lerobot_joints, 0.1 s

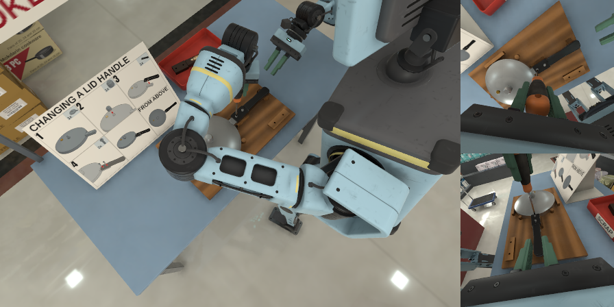R joints 63 61 -62 127 -86 41 -32, 380 -101 127, 13 83 -54, 99 -16 0, 20. L joints 112 26 -88 110 -83 93 27, 404 72 192, 0 2 -100, -84 -54 -1, 33. Torso joints 479. Base. Camera 147 487 952, 20 -29 -94, -83 -56 0
{"right_j1.pos": 62.6, "right_j2.pos": 60.7, "right_j3.pos": -61.6, "right_j4.pos": 127.3, "right_j5.pos": -85.9, "right_j6.pos": 40.6, "right_j7.pos": -32.3, "right_grip.pos": 18, "left_j1.pos": 112.3, "left_j2.pos": 25.9, "left_j3.pos": -88.1, "left_j4.pos": 110.0, "left_j5.pos": -83.5, "left_j6.pos": 93.4, "left_j7.pos": 27.1, "left_grip.pos": 30, "t1.pos": 478.9, "forward.pos": 0.0, "left.pos": 0.0, "turn_left.pos": 0.0}

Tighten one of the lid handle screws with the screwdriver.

{"right_j1.pos": 62.9, "right_j2.pos": 60.8, "right_j3.pos": -61.4, "right_j4.pos": 127.5, "right_j5.pos": -85.9, "right_j6.pos": 40.7, "right_j7.pos": -32.0, "right_grip.pos": 18, "left_j1.pos": 112.1, "left_j2.pos": 25.9, "left_j3.pos": -87.7, "left_j4.pos": 110.4, "left_j5.pos": -83.9, "left_j6.pos": 93.5, "left_j7.pos": -2.0, "left_grip.pos": 0, "t1.pos": 477.3, "forward.pos": -0.2, "left.pos": 0.1, "turn_left.pos": 0.0}
